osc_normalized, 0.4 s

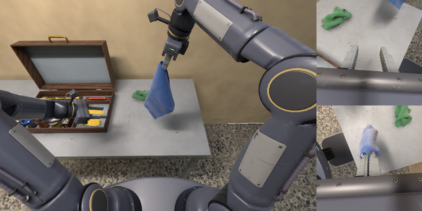R 497 -24 473, 7 27 -96, 97 -24 0, 2. L 451 271 238, 38 -69 -61, -88 -48 0, 44. Base. Head 0 52. Camera 48 1 801, 62 0 -78, 0 -100 0

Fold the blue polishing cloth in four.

[0.002, -0.016, 0.008, -0.016, 0.000, -0.014, 1.00, 0.000, 0.000, 0.000, 0.000, 0.000, 0.000, 0.20, 0.000, 0.000, 0.000, 0.000, 0.000]
